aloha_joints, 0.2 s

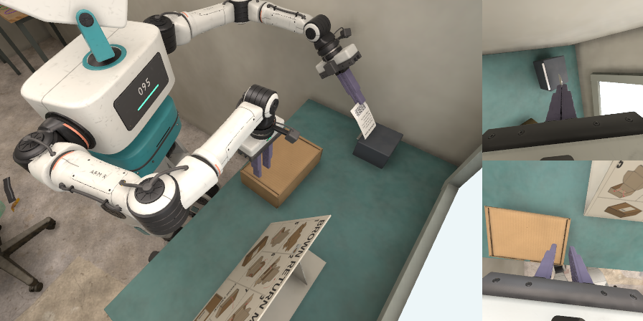R joints 96 10 -92 87 -84 90 99, 446 13 152, 0 0 -100, -38 -92 0, 30. L joints 79 61 -76 86 83 -47 92, 672 328 195, 68 -28 -68, 63 -26 73, 0. Torso joints 336. Base. Camera 590 -420 826, -25 53 -81, 94 34 -7
[1.383, 1.066, -1.334, 1.498, 1.443, -0.815, 1.608, 0.00, 1.672, 0.173, -1.601, 1.515, -1.472, 1.563, 1.732, 0.23, 0.336, 0.000, 0.000, 0.000]

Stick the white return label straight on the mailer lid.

[1.417, 1.115, -1.390, 1.722, 1.317, -0.825, 1.843, 0.00, 1.675, 0.172, -1.598, 1.513, -1.468, 1.567, 1.731, 0.23, 0.334, 0.000, 0.000, 0.000]
